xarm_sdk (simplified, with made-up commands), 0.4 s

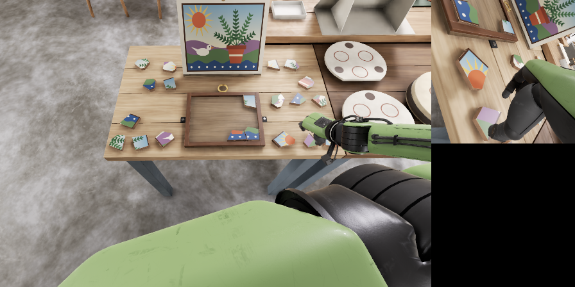R 337 -430 44, 5 -31 -95, 96 28 -4, 33, tips 15 14 125, 15 79 125, 6 43 75, -10 40 66. Base. Head -17 64. Camera 110 -18 683, 41 -13 -90, -30 -95 0
arm.set_servo_cartesian([337.1, -430.0, 43.9, -177.5, 18.4, 107.1])
arm.set_gripper_position(288)
arm.move_thumb(15.0, 13.8, 124.5)
arm.move_index(15.1, 79.4, 125.4)
arm.move_middle(6.4, 43.4, 74.6)
arm.move_ring(-9.9, 40.1, 65.7)
base.move(0.0, 0.0, 0.0)
head.move(-17.3, 64.2)

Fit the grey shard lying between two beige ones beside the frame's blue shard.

arm.set_servo_cartesian([324.4, -436.4, 21.5, -179.5, 17.8, 106.5])
arm.set_gripper_position(281)
arm.move_thumb(15.0, 15.7, 124.5)
arm.move_index(15.2, 77.5, 125.4)
arm.move_middle(5.6, 43.4, 74.2)
arm.move_ring(-9.9, 40.1, 65.8)
